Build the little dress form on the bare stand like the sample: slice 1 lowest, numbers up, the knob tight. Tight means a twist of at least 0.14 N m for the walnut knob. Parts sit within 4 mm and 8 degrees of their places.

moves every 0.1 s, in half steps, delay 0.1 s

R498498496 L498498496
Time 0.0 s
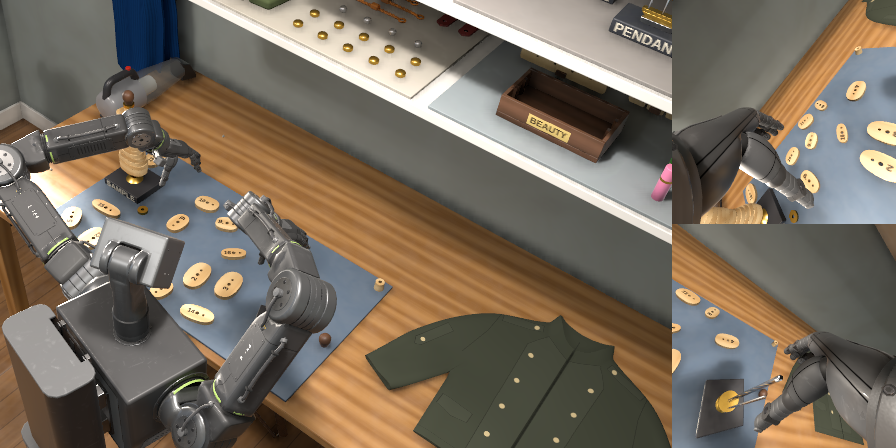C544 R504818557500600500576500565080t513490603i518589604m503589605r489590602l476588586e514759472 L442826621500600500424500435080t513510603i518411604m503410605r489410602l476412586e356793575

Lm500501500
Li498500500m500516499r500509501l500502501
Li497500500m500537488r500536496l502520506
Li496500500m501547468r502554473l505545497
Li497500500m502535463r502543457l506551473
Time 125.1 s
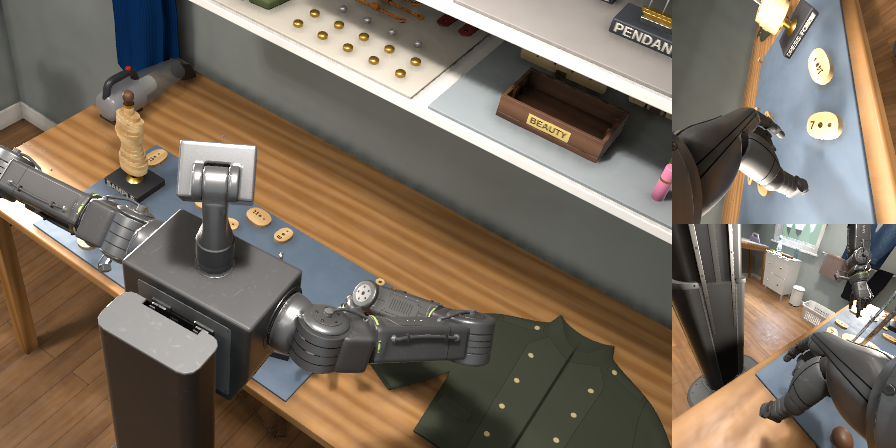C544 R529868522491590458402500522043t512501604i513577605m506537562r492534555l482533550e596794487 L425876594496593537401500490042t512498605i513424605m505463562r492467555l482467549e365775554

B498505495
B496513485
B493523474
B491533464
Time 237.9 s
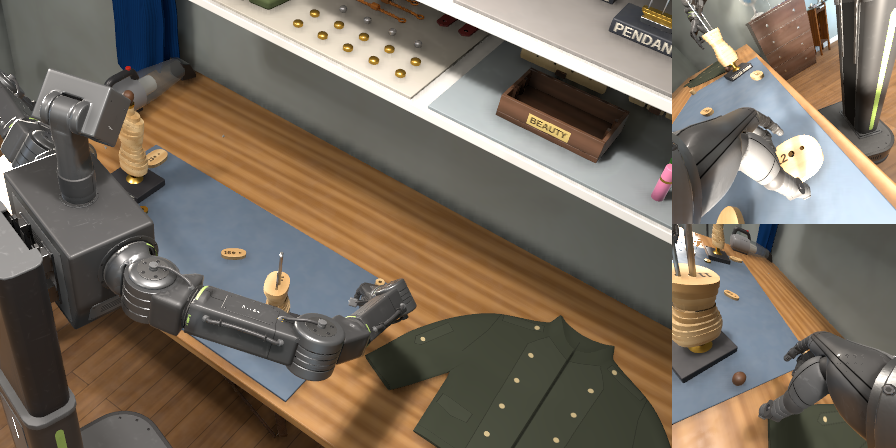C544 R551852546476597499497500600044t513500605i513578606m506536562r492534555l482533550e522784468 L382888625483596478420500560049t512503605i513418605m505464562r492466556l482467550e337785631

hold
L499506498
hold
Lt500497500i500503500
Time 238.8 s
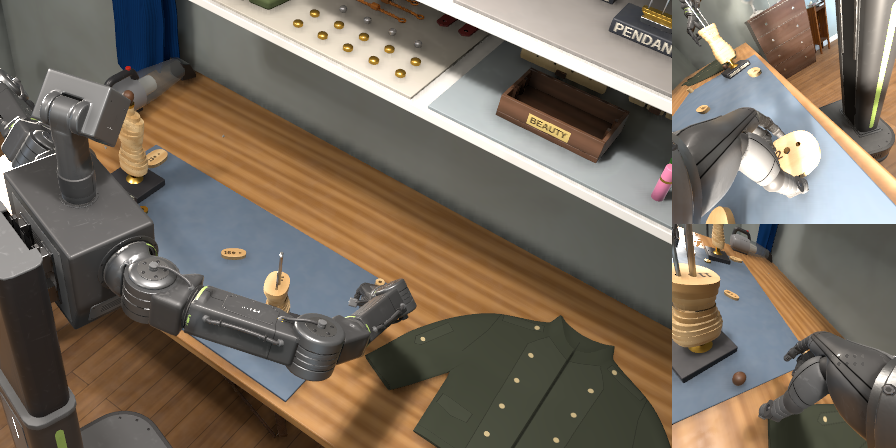C544 R551852546476597499497500600044t513500605i513578606m506536562r492534555l482533550e522784468 L382891625483596478420500560039t513497604i513427605m505464562r492466555l482467550e338787632

Lm500500497
Lm500500497r500500498l500500498
Lr500500498
Lm500500497r500500498l500500498
Lr500500498l501499498
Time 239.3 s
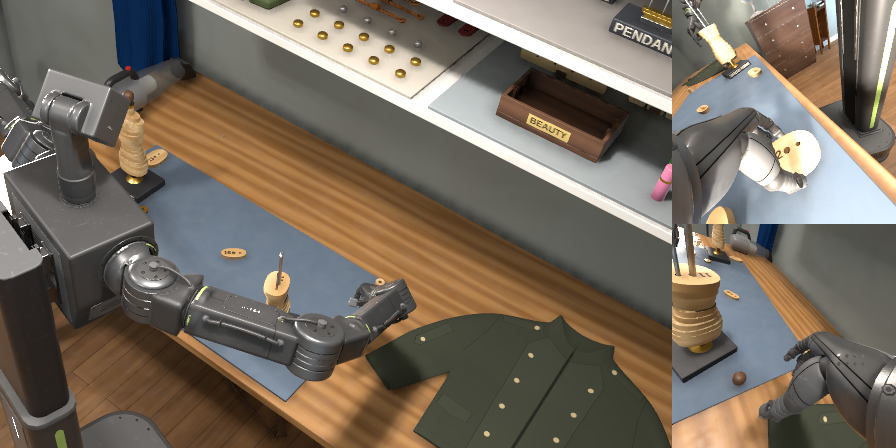C544 R551852546476597499497500600044t513500605i513578606m506536562r492534555l482533550e522785469 L382890625484596478420500560034t513494604i513429606m505464557r492466551l482467546e338787632

hold
Lm500500498r500500498l500499498
L499500498
L499486498
L503468496t501477497m500499499r500499499l500499499
L518442488
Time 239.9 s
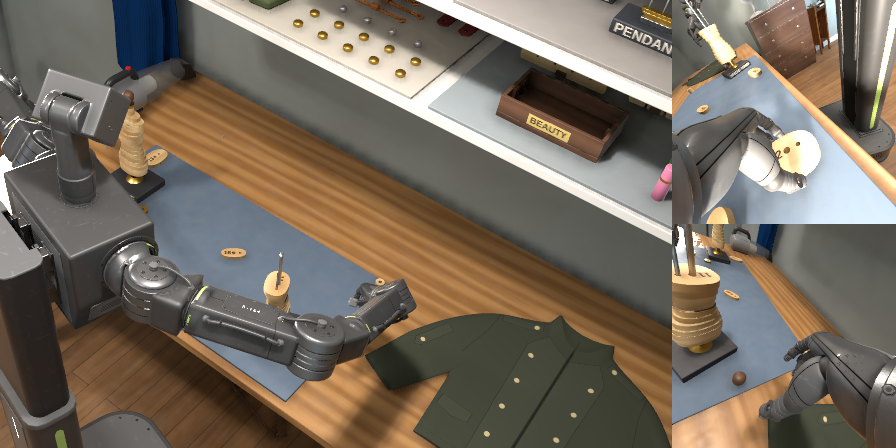C544 R551852546476597499497500600044t513500605i513578606m506536562r492534555l482533550e522785468 L382890625483596478420500560034t513494604i513429606m505464554r492466549l482466544e338787632

L538424477500498500500
L562410464500496500500
L580406454500492500500i501522496m500499499r500499499
L593406449500490500500
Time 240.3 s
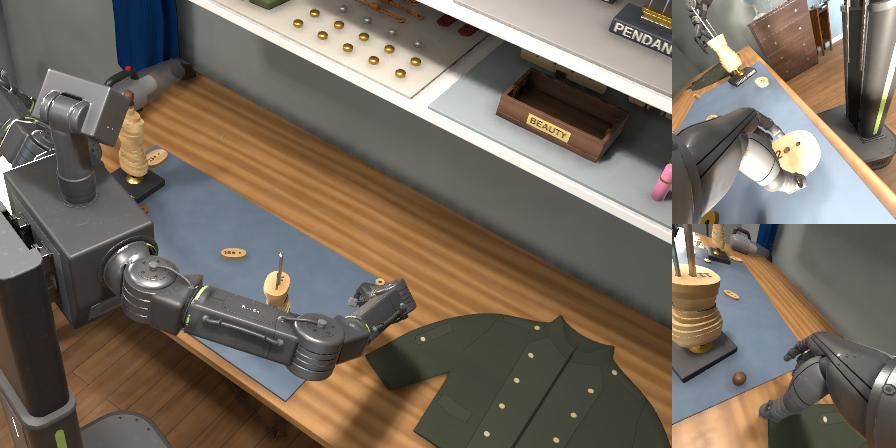C544 R551852546476597499497500600044t513500605i513578606m506536562r492534555l482533550e522784468 L389879621483596478419500559035t513494604i513429606m505463553r492465548l482465543e334782630

L600406445499490498500
L603408442499490498500
L604410441499490498500t501479498i502520498r499499499
L603410439497488499500t501480498i502519498
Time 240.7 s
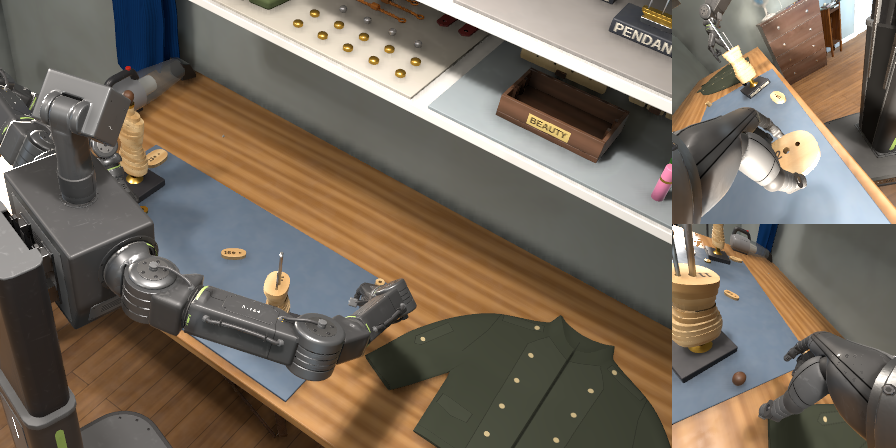C544 R551852546476597499497500600044t513500605i513578606m506536562r492534555l482533550e522785468 L404864613485596478417499555035t513494604i512429605m505462552r492464547l482465543e333780629

L606412440497488499500t501481498i502518498
L604412441499486498500t501480498i502519498
L606412440499486498500t501479498i502520498e562512539
L605412438499486498500t501478497i502521497
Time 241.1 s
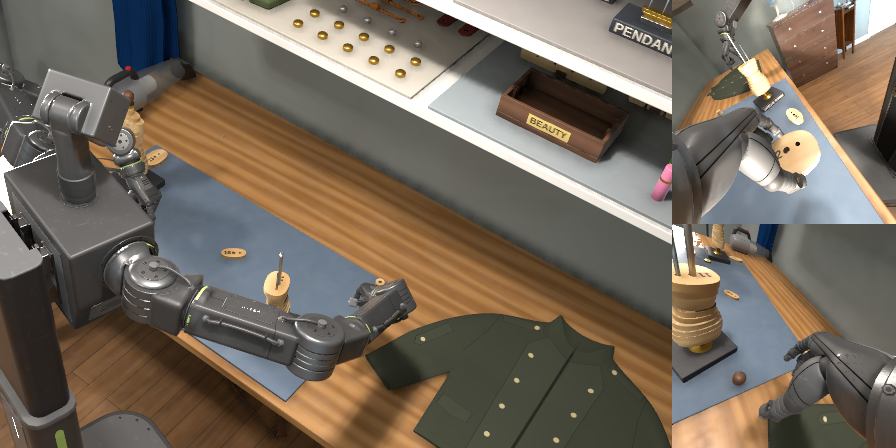C544 R551852546476597499497500600044t513500605i513578606m506536562r492534555l482533550e522784468 L420851604486596476413499550035t513494604i513429605m505462552r491464547l482465543e338781632

L605414438499486498500t501477497i501522497
L605416438500486500500
L606416440499486498500
L608418439499486498500i502523497
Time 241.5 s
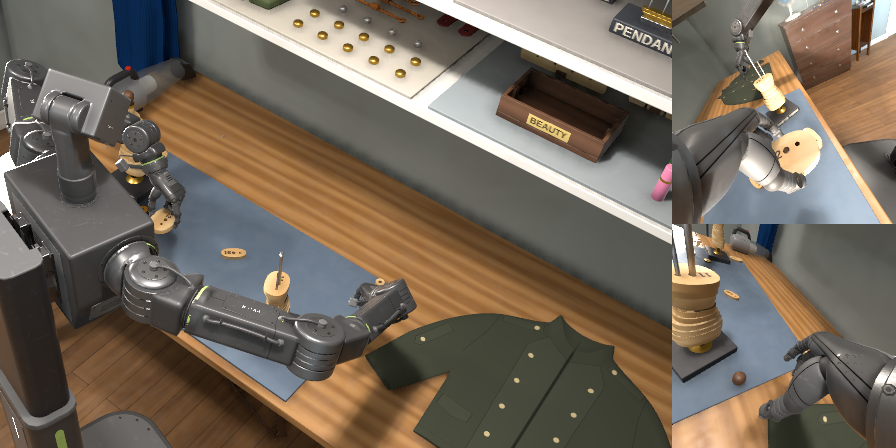C544 R551852546476597499497500600044t513500605i513578606m506536562r492534555l482533550e522784468 L437838595487596476410499544035t513493604i512429605m505462552r491464547l482465543e351783639

L607418437499486498500e635488531
L609420436499486498500e645476523
L610420435499486498500e647470515
L611424437499486498500
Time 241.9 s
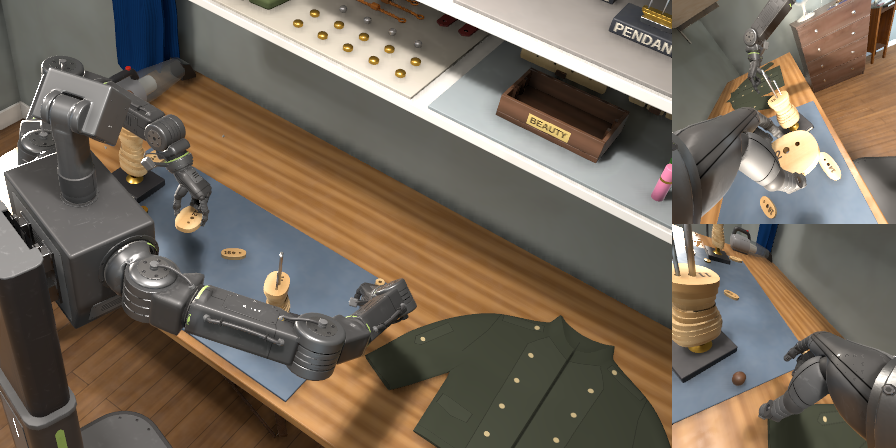C544 R551852546476597499497500600044t513500605i513578606m506536562r492534555l482533550e522784468 L454825585489596475407499537035t513493604i512429605m505462552r491464547l482465543e371782644

L613426436499488498500
L615432435499488498500
L616438432499488498500
L619448430499488498500
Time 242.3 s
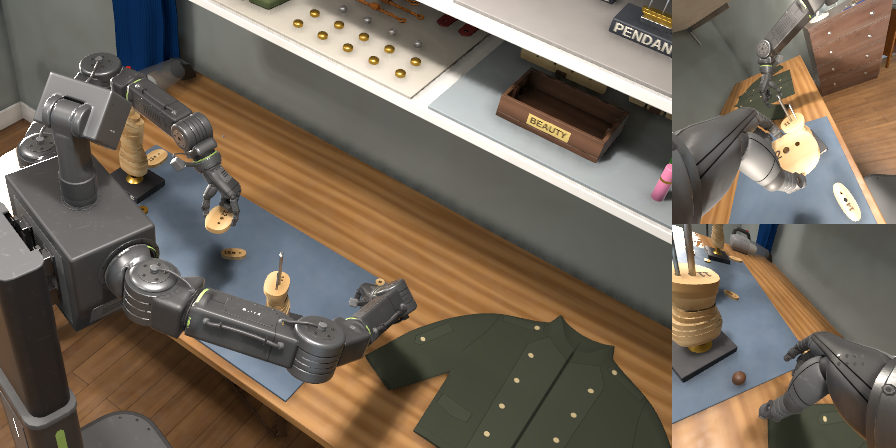C544 R552852546476597499497500600044t513500605i513578606m506536562r492534555l482533550e522785468 L472814575491596474405499531035t513493604i512429605m505462552r491464547l482465543e394777644

L622460431499488498500
L622478431499490498500
L619494435501490497500e619488435
L604512443501492497500
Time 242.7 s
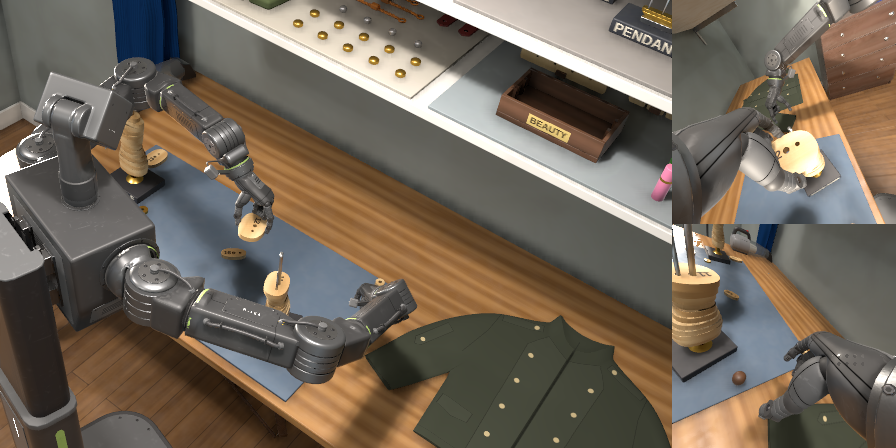C544 R552852546476597499497500600044t513500605i513578606m506536562r492534555l482533550e522785468 L491808565492596473403499526035t513493604i512429605m505462552r491464547l482465543e415773636

L582528455501492497500
L551540472
L526542486
L509532495
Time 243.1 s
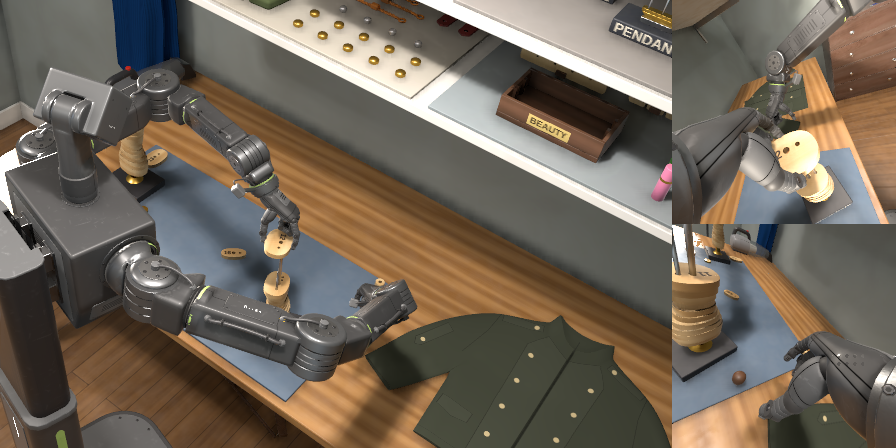C544 R552852545476597499497500600044t513500605i513578606m506536562r492534555l482533550e522784468 L504812557493596474403499522035t513493604i512429605m505462552r491464547l482465543e429773627

hold
hold
hold
hold
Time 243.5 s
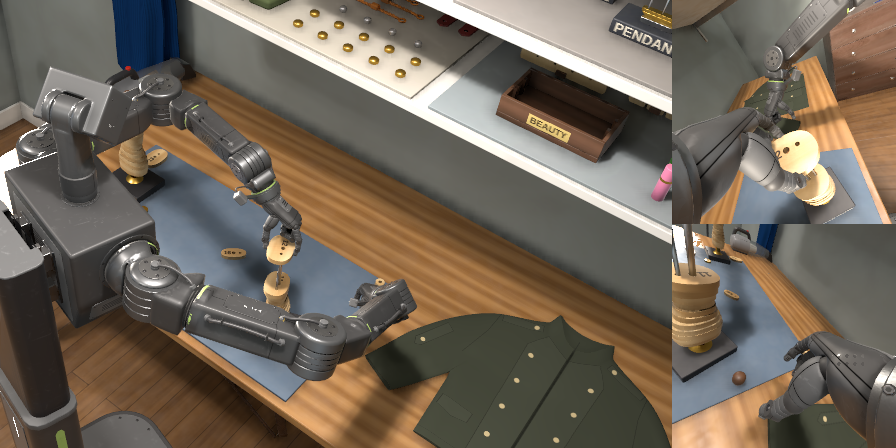C544 R552852546476597499497500600044t513500605i513578606m506536562r492534555l482533550e522784468 L505815557494596473402500522035t513493604i512429605m505462552r491464547l482465543e430775626

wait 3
L495498503
hold
L495498503
hold
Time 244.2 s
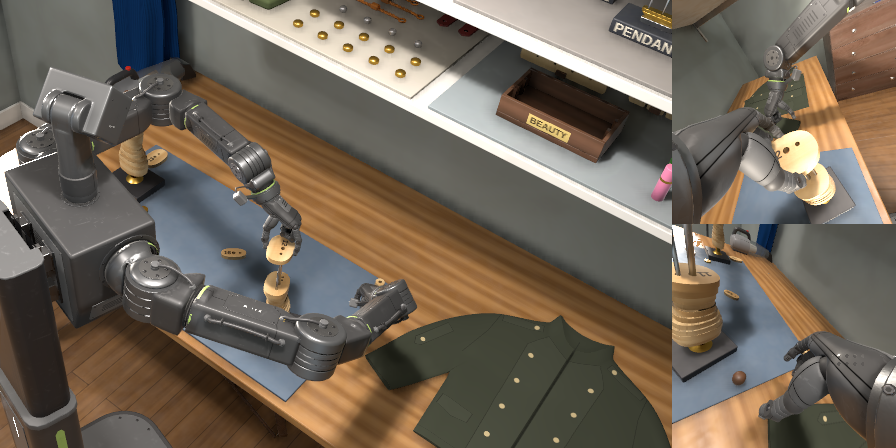C544 R552852546476597499497500600044t513500605i513578606m506536562r492534555l482533550e522784468 L505815557494596473402500522035t513493604i512429605m505462552r491464547l482465543e430775627

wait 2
L496500500
L494502501498502501500
L492506502t500477497
L492508502
L494512501
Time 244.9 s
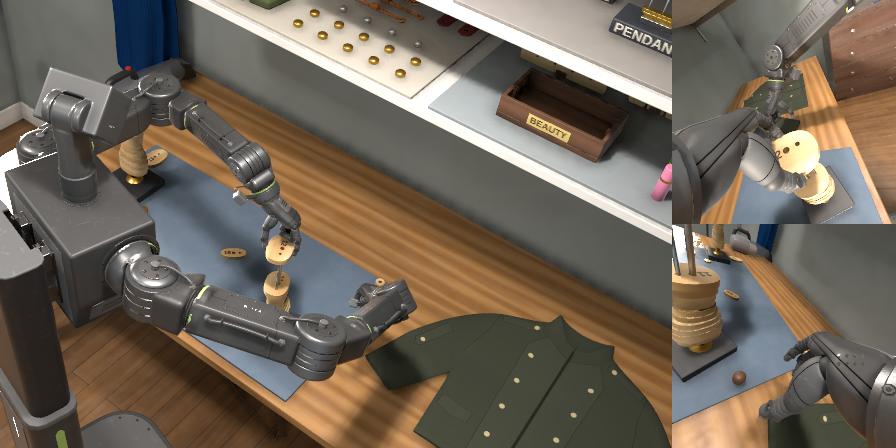C544 R552852546476597499497500600044t513500605i513578606m506536562r492534555l482533550e522784468 L505816557493596473403500522035t513493604i512429605m505462552r491464547l482465543e430776627

L496514500
L497514499
L497514499
L496514500
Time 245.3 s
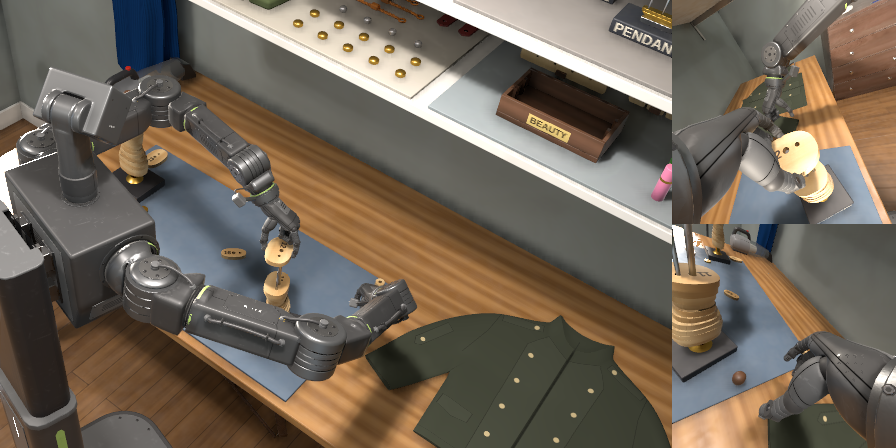C544 R552852546476597499497500600044t513500605i513578606m506536562r492534555l482533550e522784468 L504818558493596473403499523035t511493604i512429605m505462552r491464547l482465543e429777627

L496514502
L496510502
hold
L497498499
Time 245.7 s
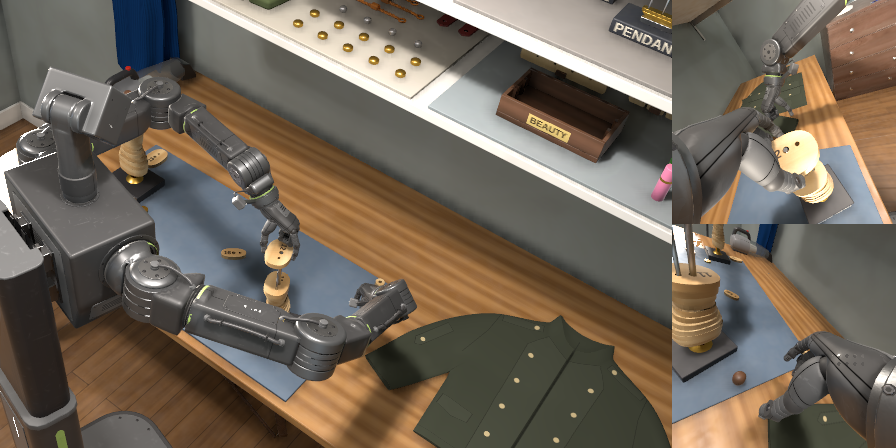C544 R551852545476597499497500600044t513500605i513578606m506536562r492534555l482533550e522784468 L504820558493596473403500523035t511493604i512428605m505462552r491464547l482465543e429778627

hold
hold
hold
hold
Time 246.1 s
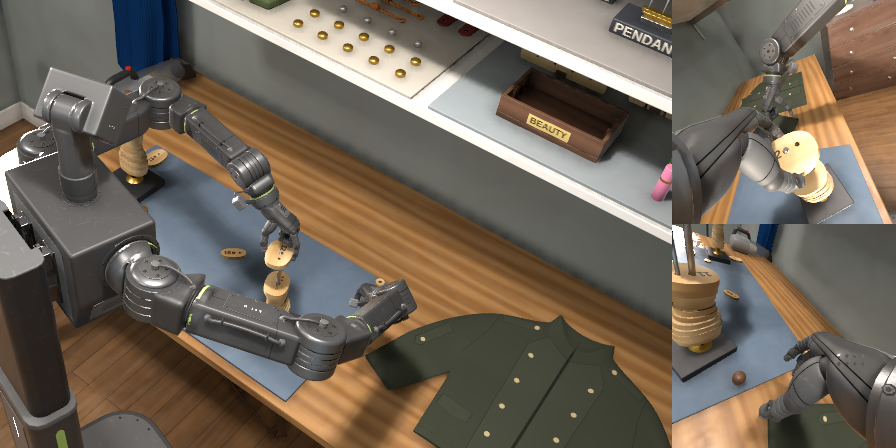C544 R552852546476597499497500600044t513500605i513578606m506536562r492534555l482533550e522784468 L504820558493596473403500523035t511493604i512428605m505462552r491464547l482465543e429778627

Lt502478497
hold
L498496501500498500500
L498496501498496501500
L498498501
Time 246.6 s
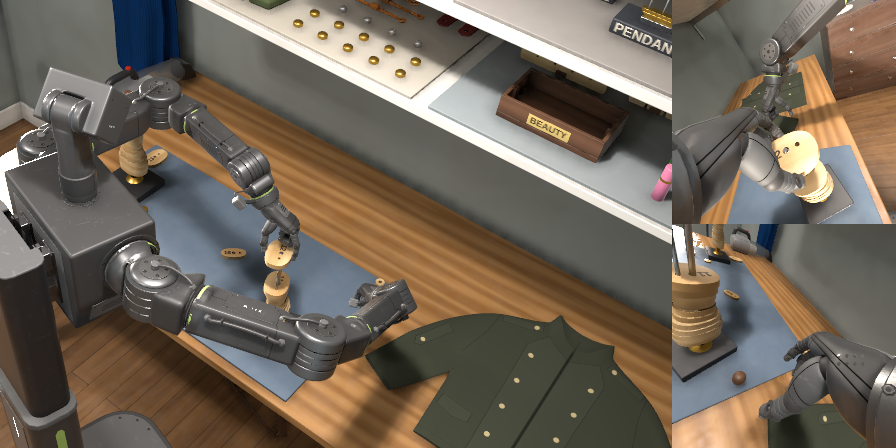C544 R552852546476597499497500600044t513500605i513578606m506536562r492534555l482533550e522784468 L504820558493596473403499523035t512493604i512429605m505462552r491464547l482465543e429778627

L498502501
L498506501500498500500
L497506499
hold
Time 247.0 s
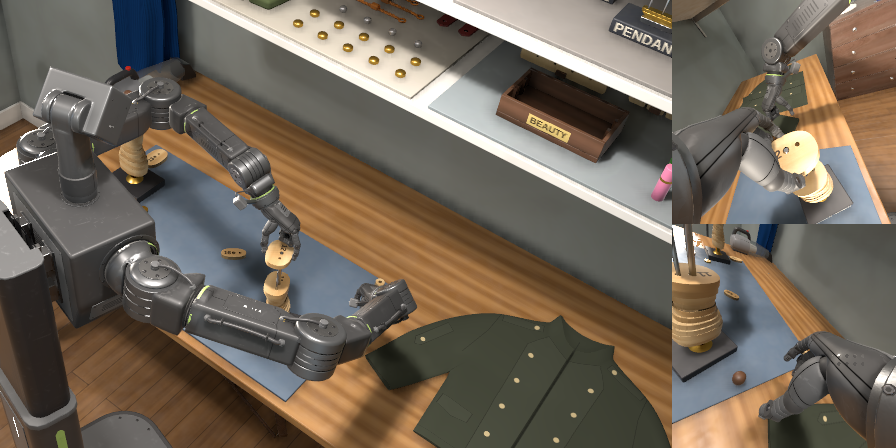C544 R552852546476597499497500600044t513500605i513578606m506536562r492534555l482533550e522784468 L505820558493596472402499521035t512493604i512429605m505462552r491464547l482465543e429778627

L496502500t503478497
hold
hold
hold
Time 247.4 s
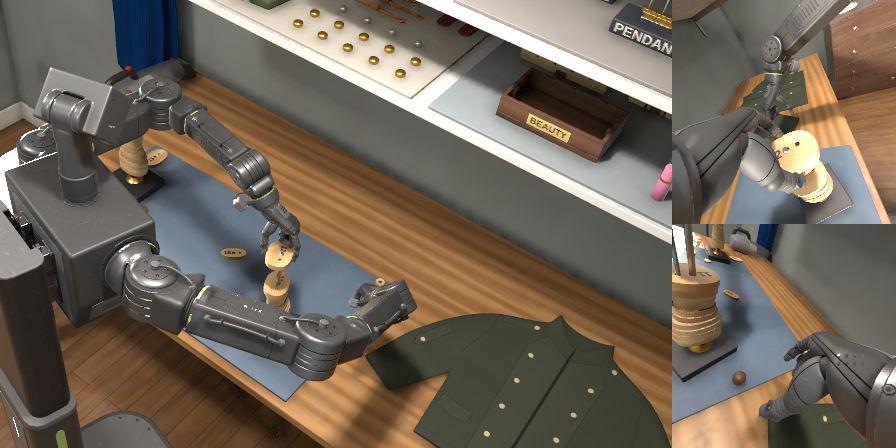C544 R552852546476597499497500600044t513500605i513578606m506536562r492534555l482533550e522784468 L505821558493596472402499521035t513493604i512429605m505462552r491464547l482465543e429779627

L497498499494500501500
L498498501488502500500
L498502501483502502500
L496506502479502503500
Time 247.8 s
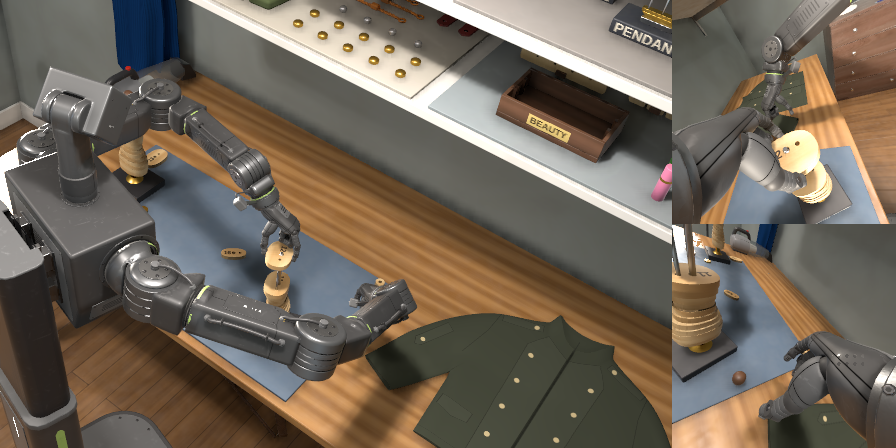C544 R552852546476597499497500600044t513500605i513578606m506536562r492534555l482533550e522784468 L505821558493595470402499521035t513493604i512429605m505462552r491464547l482465543e429779627

L497512504475500505500
L497516504469500506500
L498520505465500508500
L497522504467500507500
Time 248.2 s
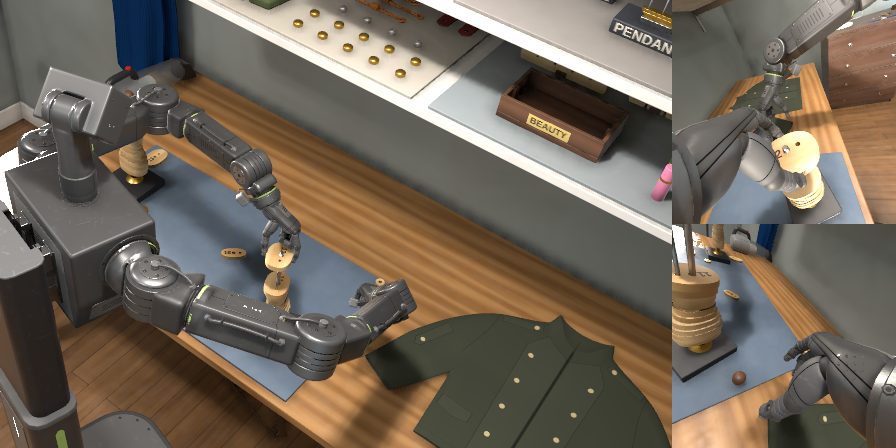C544 R552852546476597499497500600044t513500605i513578606m506536562r492534555l482533550e522784468 L505822558491591459402500521035t513493604i512429605m505462552r491464547l482465543e427784628

L496524502486500503500
L496524497508500498500t500478497
L496526497516500496500
L495530496
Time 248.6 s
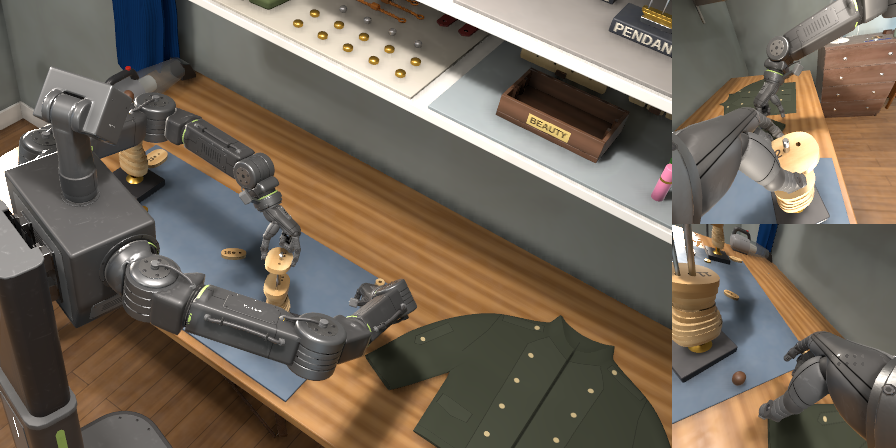C544 R552852546476597499497500600044t513500605i513578606m506536562r492534555l482533550e522784468 L505826558488585449402499522035t513493604i512429605m505462552r491464547l482465543e425790629

L496540497e503508496
L496546500e502516495
L496552500
L496552500
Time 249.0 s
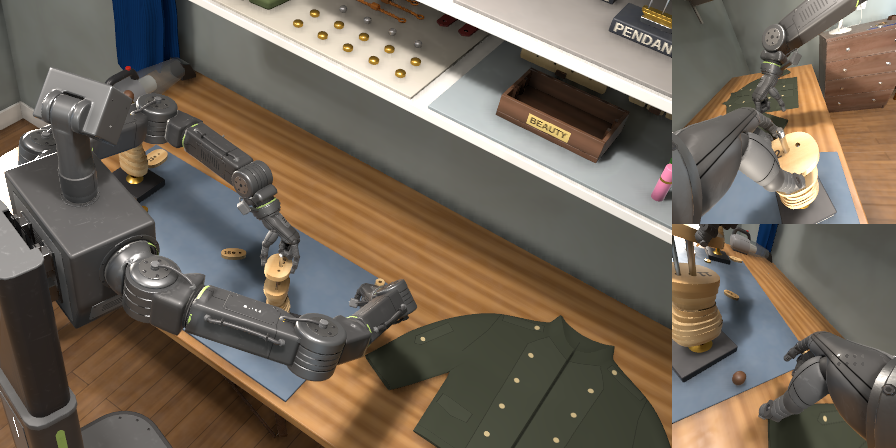C544 R552852546476597499497500600044t513500605i513578606m506536562r492534555l482533550e522784468 L505831558489588454402499522035t512493604i512429605m505462552r491464547l482465543e426791628

L497550499
L497542499
L497532499
L496520500t502484499i502517499
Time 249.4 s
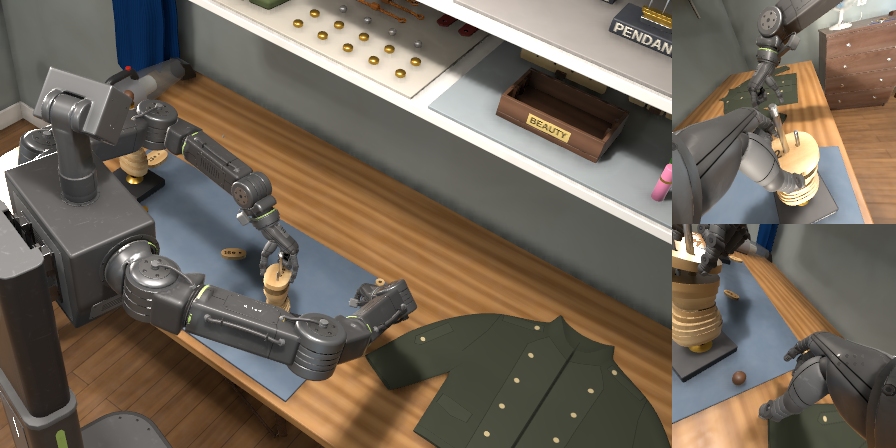C544 R552852546476597499497500600044t513500605i513578606m506536562r492534555l482533550e522784468 L505839558489588454402499522035t512493604i512429605m505462552r491464547l482465543e425795627

L496512500t501494500i501506500
Lt500501500i500499500
Lt500501500
L497500499t500502500i500498500
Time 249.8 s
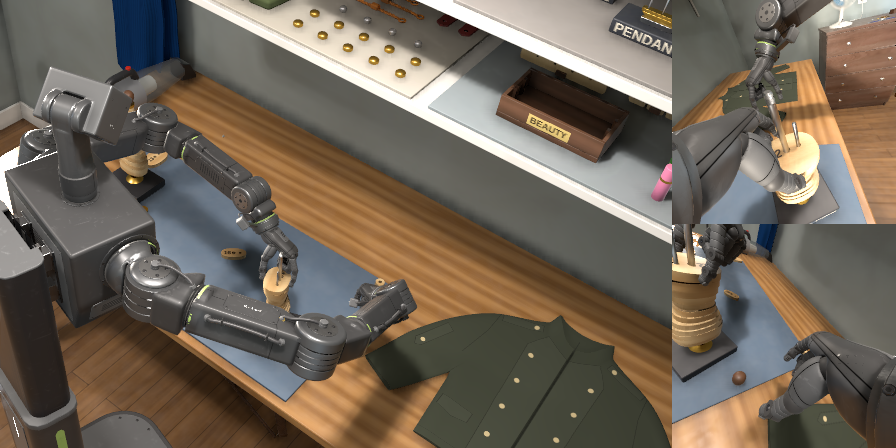C544 R552852546476597499497500600044t513500605i513578606m506536562r492534555l482533550e522784468 L505842558489588454402500522037t512494604i513427606m505462552r491464547l482465543e425796627

Lt500502500i500498500
Lt500506500i500495500m500501501r500501501l500501501
Lt501504500i500496500m500501505l500500502
Lm500502506r500502505l500502504
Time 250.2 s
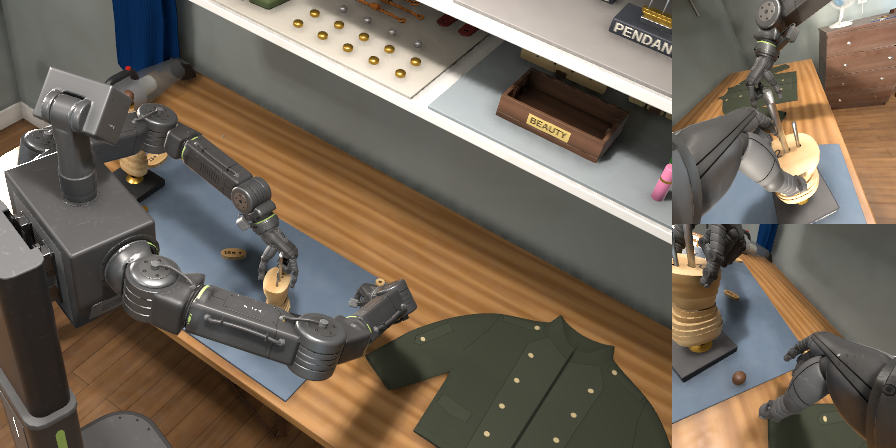C544 R552852546476597499497500600044t513500605i513578606m506536562r492534555l482533550e522784468 L505842558489588454402500522042t511498604i512424606m505462553r491464547l482465543e425796627

Lm500501506r500501503l500501502
Lm500500505r500501506l501502503
Ll501501503
Lm500500502
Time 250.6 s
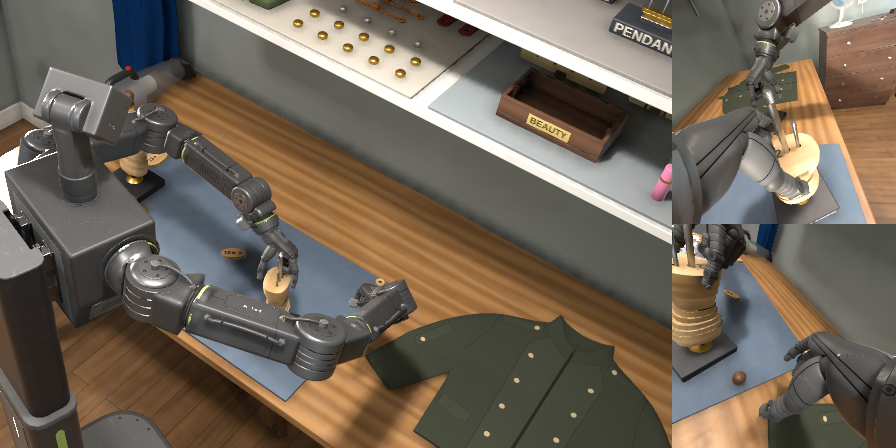C544 R552852546476597499497500600044t513500605i513578606m506536562r492534555l482533550e522784468 L505842558489588454402500522045t513500604i512422606m505464560r491466551l481467547e425796627

Lm500500501r500500502
Ll500500501
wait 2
L500492512
L500484525
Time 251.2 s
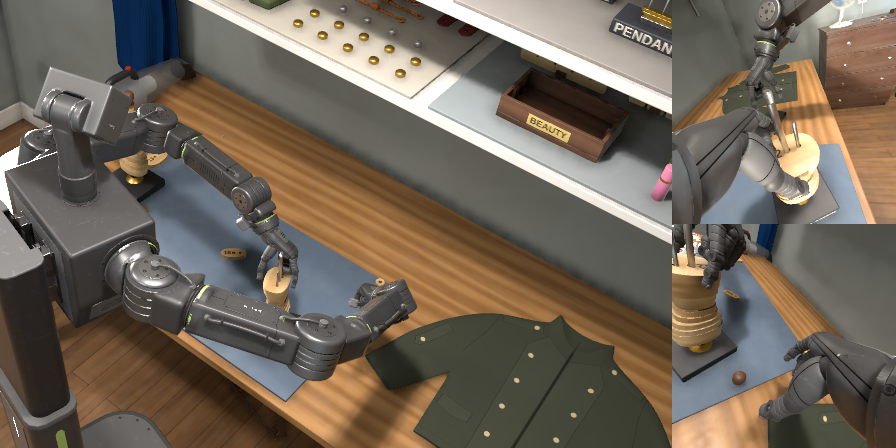C544 R552852546476597499497500600044t513500605i513578606m506536562r492534555l482533550e522784468 L505842558489588454402500522045t513500604i512422606m505463562r491466555l482468550e425796627

L502470549502498499500
L497462565500494500500
L470462578500486500500
L435472581500478500500t500497500i500502500
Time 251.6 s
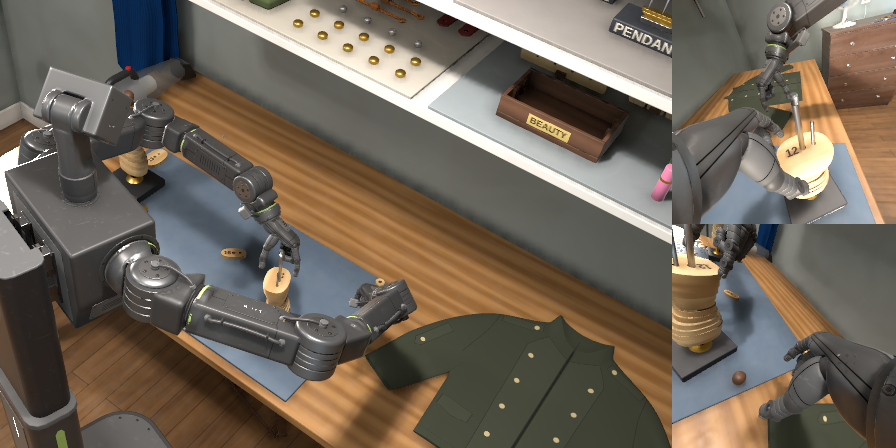C544 R552852546476597499497500600044t513500605i513578606m506536562r492534555l482533550e522784468 L505838565490588454402500520045t513500604i512422606m505463562r491466555l482468550e423795629

L402496574500470500500e389486560
L382522564500466500500t500490501i500509501m500500499r500500499l501499499
L376546552497462499500t500498500i500502500m500500501r501500500l501500500
L376562548498460501500t500493500i500506500m500500499r500500499
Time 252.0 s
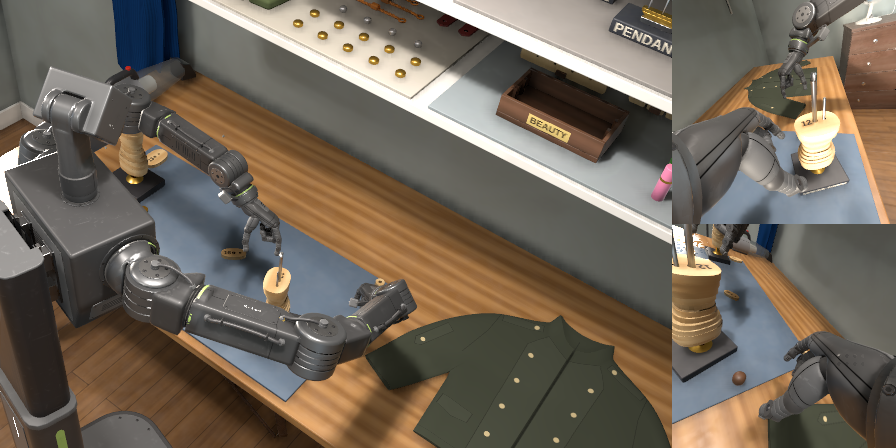C544 R551852546476597499497500600044t513500605i513578606m506536562r492534555l482533550e522784468 L492838577498588453400500504036t513495605i512427606m505463562r491466555l482467549e408792637

L378570544498458501500t500502499i500497499m500500501r500500501l500500501
L380574543498456501500t500495500i500504500m500500499r499500500
L382578542497456499500t500504500i500497500m500500501
L383578541497458499500t500503500
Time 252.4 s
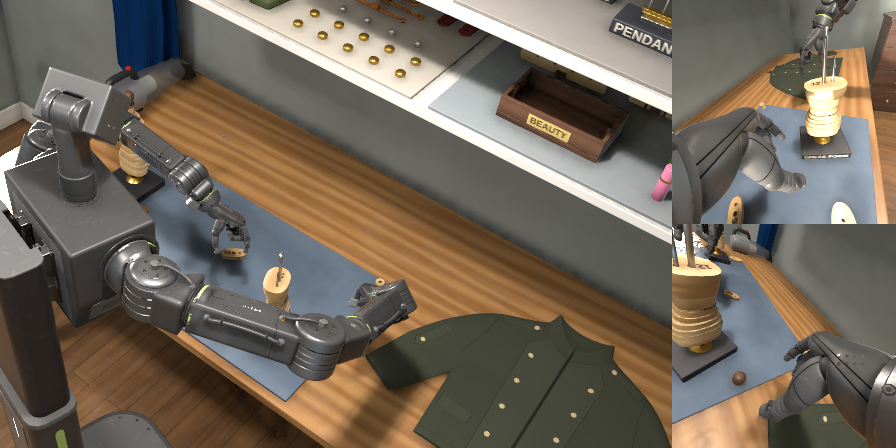C544 R552852546476597499497500600044t513500605i513578606m506536562r492534555l482533550e522784468 L474849584509588453402500481033t512492605i512429606m505463562r491466555l482467550e387799641

L388578541500462500500
L393574538500466500500r501500500
L405566534500472500500
L420556528500476500500
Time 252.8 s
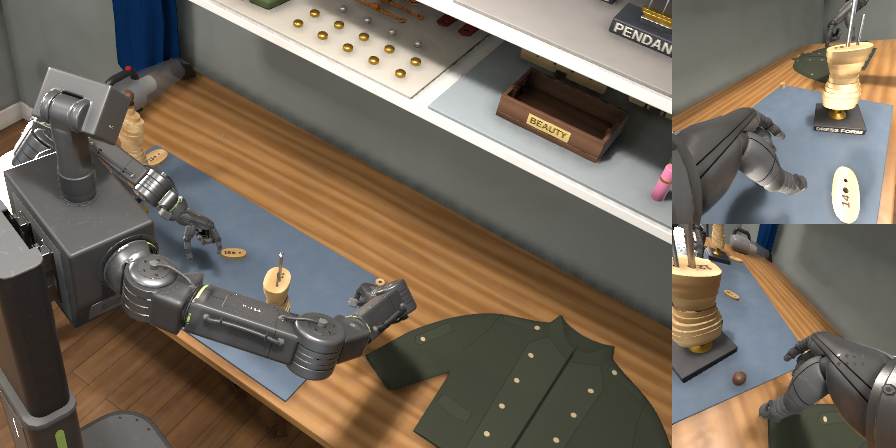C544 R551852546476597499497500600044t513500605i513578606m506536562r492534555l482533550e522784469 L458860591519588455408500462038t512496604i512426606m505463563r492466555l482467550e366804638

L439544522500484500500
L454532516500488500500
hold
L484508504
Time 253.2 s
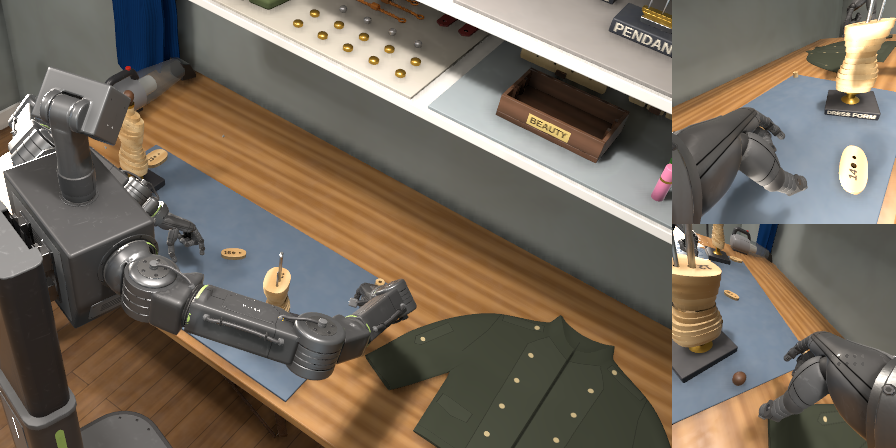C544 R551852546476597499497500600044t513500605i513578606m506536562r492534555l482533550e522784469 L448867594523587457412500453038t512496604i512426606m505463563r492466555l482467550e355804635

hold
hold
L497500499
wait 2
B501502505
B504506514
